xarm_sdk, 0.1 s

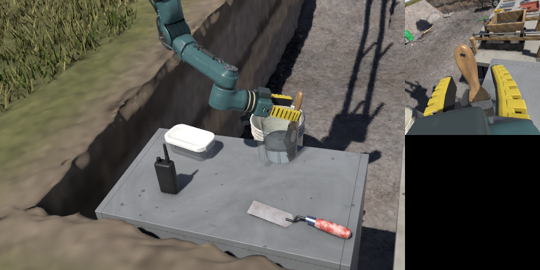R 367 -46 169, 80 47 -38, 50 -87 -1, 63. Base. Camera 640 -1212 938, -37 73 -57, 92 37 -13
arm.set_servo_cartesian([367.3, -45.9, 169.4, -178.8, -67.9, 28.9])
arm.set_gripper_position(581)
base.move(0.0, 0.0, 0.0)

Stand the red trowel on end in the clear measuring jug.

arm.set_servo_cartesian([348.9, -64.6, 191.9, -177.8, -66.4, 26.9])
arm.set_gripper_position(575)
